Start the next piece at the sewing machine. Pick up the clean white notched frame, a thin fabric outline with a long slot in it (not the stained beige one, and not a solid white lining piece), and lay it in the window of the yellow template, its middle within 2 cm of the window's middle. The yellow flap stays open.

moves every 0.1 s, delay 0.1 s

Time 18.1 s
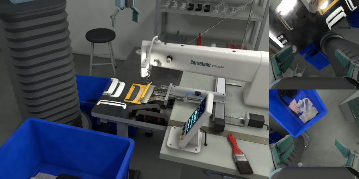C535 R354642442500600500419500441120e325604491 L484626578500600500419500441120e470582635

hold
R500502500 L500502500
R500508500e500508500 L500508500e500508500
R500516500e500517500 L500516500e501516500
R500522500e500523500 L500522500e500522500
R500525500e500523501 L500525500e499524500
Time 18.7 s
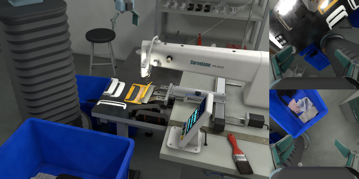C535 R354649442500600500419500441120e325610491 L484632578500600500419500441120e470588635

R500525500e500522501 L500525500e498524500
R500521500e500521500 L500521500e500521500
R500519500e500520500 L500519500e501519500
R499519500e499520500 L499519500e500520500
R500519500e499520500 L500519500e500520500
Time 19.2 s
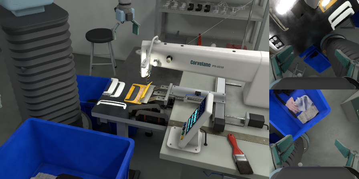C535 R354661442500600500419500441120e325622492 L484645578500600500419500441120e469600635

R500519500e500520500 L500519500e500519500
R500517500e500520499 L500517500e501517500
R500509500e500515498 L500509500e503511500
hold
hold
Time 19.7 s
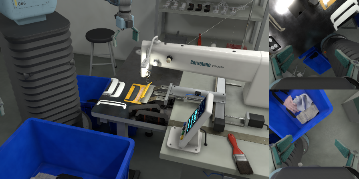C535 R354668442500600500419500441120e325630491 L484652578500600500419500441120e470608635

hold
hold
hold
L500504489497497497500
L500508476493494493500
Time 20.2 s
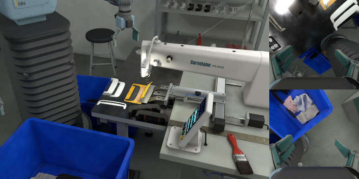C535 R354668442500600500419500441120e325630491 L484652577502600498420500440120e469610634

L499510465490492491500
L499510458488490490500
L498511451487488490500
L497512448487486492488
L495512447488486496500
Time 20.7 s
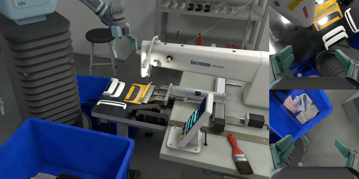C535 R354668442500600500419500441120e325630491 L483658553520596480434498425119e455635613

L494512446491486499476
L493511446494486501500
L491511446496487504488
L489512447500488507500
L487513450504488510482
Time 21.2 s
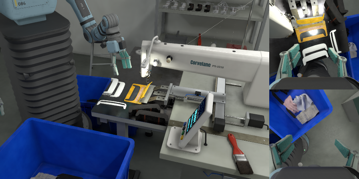C535 R354668442500600500419500441120e325630491 L480664527520595477453489412083e441641585

L486515454508489511500
L487517460509491510483
L488518467508492508500
L490518475505494506484
L491516481503495504500
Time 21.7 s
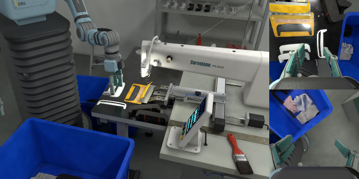C535 R354668442500600500419500441120e325630491 L473675503503600497473498404050e439625556

L493514487502496503500
L494510492501497502500
L496506496
L498503498500499500500
hold
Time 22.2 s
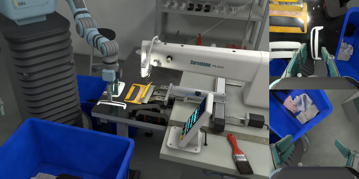C535 R354668442500600500419500441120e325630491 L470680499500600500477500403047e439620551

hold
hold
L500501500
L501502500
L502504500
L502505500
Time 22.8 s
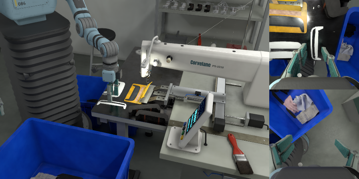C535 R354668442500600500419500441120e325630491 L470681499500600500478500403047e440619551

L502505500
L502505500
L501504500
L501504500
L500504500
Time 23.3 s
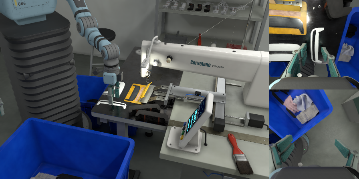C535 R354668442500600500419500441120e325630491 L471683499500600500478500403047e441618550

L500504500
L500504500
L500504500
L500504500
L500504500
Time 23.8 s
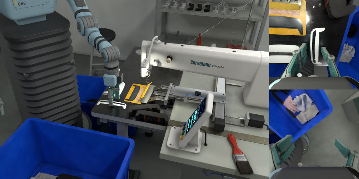C535 R354668442500600500419500441120e325630491 L471686499500600500478500403047e441617550

L500504500
L500505500
L500505500
L500500500
hold
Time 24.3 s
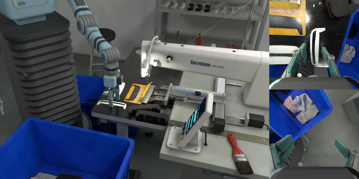C535 R354668442500600500419500441120e325630491 L471687499500600500478500403047e442616550

hold
hold
hold
hold
L500500500500500500481
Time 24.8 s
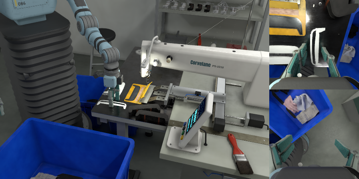C535 R354668442500600500419500441120e325630491 L471687499500600500478500403047e441616550

L500501500500500500465
L500502500
L500503501500500500490
L500502500500500500491
L500502500500500500494
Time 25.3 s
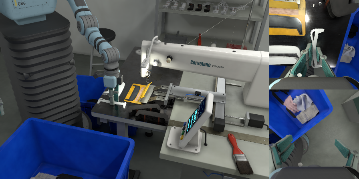C535 R354668442500600500419500441120e325630491 L471687499500600500477500403018e442616550

L500502501500500500491
L500501501500500500495
hold
L500501500
hold
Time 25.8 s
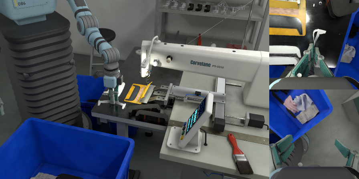C535 R354668442500600500419500441120e325630491 L471688499500600500478500403001e441616550

L500500500
L500498500
L500494500
L500490500498500499500
L499487501496500498500
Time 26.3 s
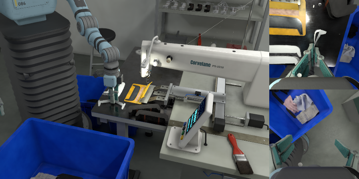C535 R354668442500600500419500441120e325630491 L471686499500600500478500403001e441617550

L499486501495500497500
L500488501496500497500
L500492501497500498500
hold
hold
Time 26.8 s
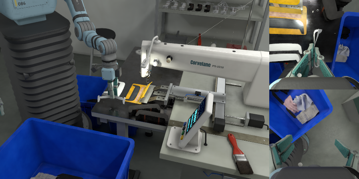C535 R354668442500600500419500441120e325630491 L471680500505600492477493403001e437626555

hold
L502497503498506497500
L503494507496512494500
L504492511495517492500
L506491513496521491500
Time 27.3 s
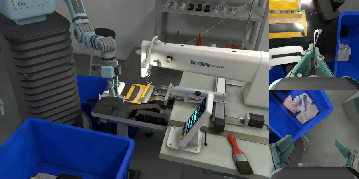C535 R354668442500600500419500441120e325630491 L472678501509599487465491407001e435629558

L508491516498525489500
L509492519500528487500
L509493520502528487500
L510495521505528487500
L510498520508528488500
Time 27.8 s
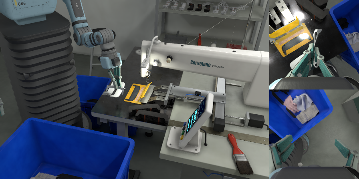C535 R354668442500600500419500441120e325630491 L476673511522595477424502435001e431638569

L511501520510528489500
L511504518511528490500
L511507516513527490500
L511510512514526491500
L510512509514526493500
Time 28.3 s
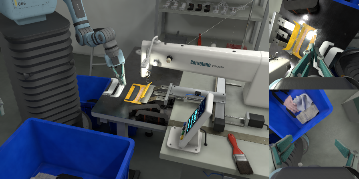C535 R354668442500600500419500441120e325630491 L482675521530594483405527485001e432642576

L509512505513523494500
L508512502512520495500
L509511499508513496500
L511509498503506498500
L512507497
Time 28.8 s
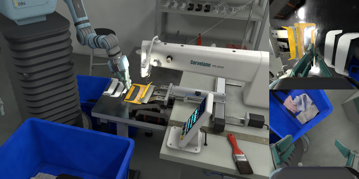C535 R354668442500600500419500441120e325630491 L488683522533594491410534525001e434640575

L512506496500500500500
L510504496
L510504497
L509502497
L507501498
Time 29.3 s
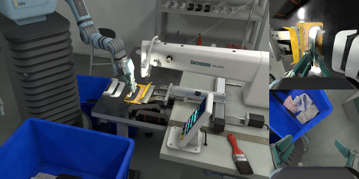C535 R354668442500600500419500441120e325630491 L494686521533594491409534526001e439637573

L505500499
L501500500499500500510
L499499500
L499498500500500499522
L500497500
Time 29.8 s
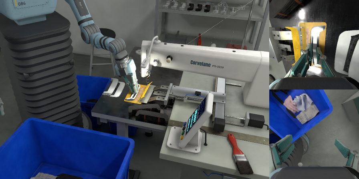C535 R354668442500600500419500441120e325630491 L495685520533594491410535525019e440637573

L500496500500500500525
L500496500
L500497500
hold
hold
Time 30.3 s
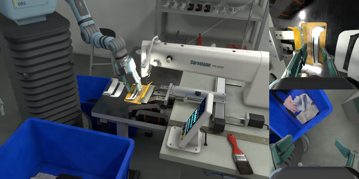C535 R354668442500600500419500441120e325630491 L495684520533594491410535525044e440637573

L495493502500500500519
L489485503500500499538
L484479504500500498500
L481477506500500497533
L477477506499500497500
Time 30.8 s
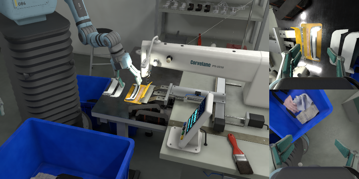C535 R354668442500600500419500441120e325630491 L490676522536593490411537525085e436639574

L475479507499500497530
L476485507500499498500
L481491506501499498500
L489496503
hold
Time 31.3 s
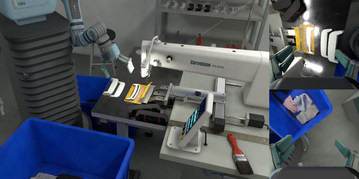C535 R354668442500600500419500441120e325630491 L478667525541591488413542524120e422643574

L500500500
hold
hold
hold
hold
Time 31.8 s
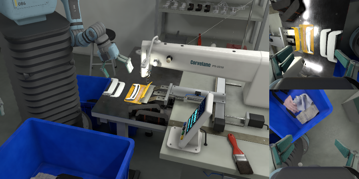C535 R354668442500600500419500441120e325630491 L478668525541591489413542524120e422643574

hold
hold
hold
hold
hold
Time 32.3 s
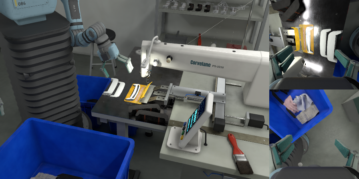C535 R354668442500600500419500441120e325630491 L478668525541591489413542524120e422643574

done
